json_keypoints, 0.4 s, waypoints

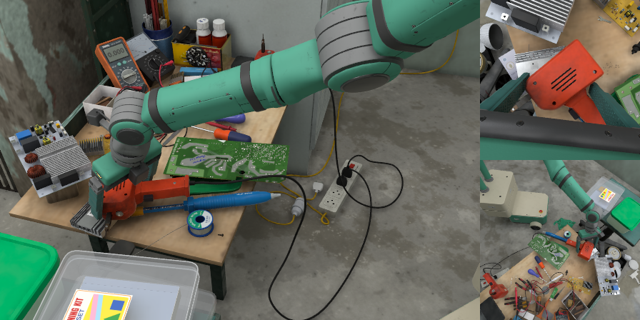R 439 -611 51, 12 -36 -92, -95 -31 0, 118. Camera 568 198 817, -34 -67 -65, -88 47 -2
{"arm": {"points": [425.2, -567.5, 161.9, 504.9, -589.4, 50.9, 373.9, -632.6, 51.0]}}

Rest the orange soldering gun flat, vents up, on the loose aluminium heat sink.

{"arm": {"points": [437.2, -571.9, 160.7, 512.7, -595.7, 50.1, 391.1, -635.5, 49.7]}}
